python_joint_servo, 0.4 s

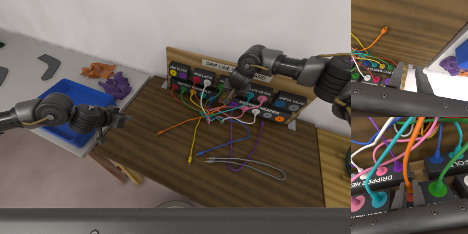R joints 83 29 -99 80 -69 -31 162, 667 -291 165, 44 -20 -88, 40 91 -1, 14. L joints 62 54 -83 124 -42 -42 105, 517 222 175, 59 -32 -75, 48 88 0, 28. Torso joints 856. Base. Head 0 54. Camera 118 2 722, 59 0 -81, 0 -100 0
right.servo_j([1.455, 0.513, -1.731, 1.397, -1.200, -0.546, 2.827])
right.gripper.move(0.014)
left.servo_j([1.083, 0.950, -1.446, 2.163, -0.728, -0.735, 1.825])
left.gripper.move(0.028)
torso.move(0.856)
base.move(0.000, 0.000, 0.000)
head.move(-0.001, 0.948)

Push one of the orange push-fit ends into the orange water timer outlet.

right.servo_j([1.454, 0.525, -1.728, 1.449, -1.216, -0.587, 2.871])
right.gripper.move(0.000)
